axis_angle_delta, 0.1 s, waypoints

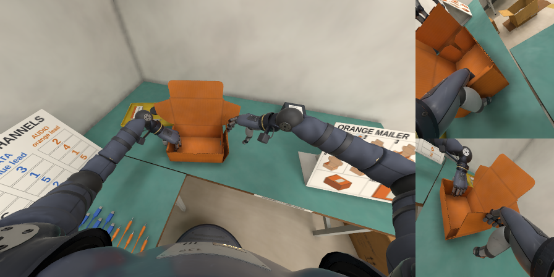R 518 -89 168, 9 19 -98, 61 76 20, 69, tips 15 5 125, 22 88 125, 4 90 125, -13 89 122, -28 91 108. L 522 220 17, 0 4 -100, 3 100 4, 3, tips 15 -33 124, 19 -52 124, 3 -51 124, -12 -50 121, -27 -49 109. Base. Head 5 52. Camera 124 7 631, 62 5 -78, 8 -100 0

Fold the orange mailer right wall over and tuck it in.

right position: 0.6 2.3 -0.3; rotation: -0.49 -0.26 0.83 9.2; gripper: 1.8; thumb: 0.2 3.6 -0.6; index: -0.1 -2.0 -0.2; middle: 0.0 -1.5 -0.2; ring: 0.0 -0.5 0.0; little: 0.0 -0.5 0.1
left position: 0.0 -0.3 -0.4; rotation: -0.52 0.46 -0.72 0.2; gripper: 0.0; thumb: 0.1 -3.4 -1.6; index: 0.1 1.6 -0.7; middle: 0.1 0.6 -0.3; ring: 0.0 0.2 -0.1; little: 0.0 0.0 0.0
base: 0.0 0.0 0.0
head: 0.2 0.0
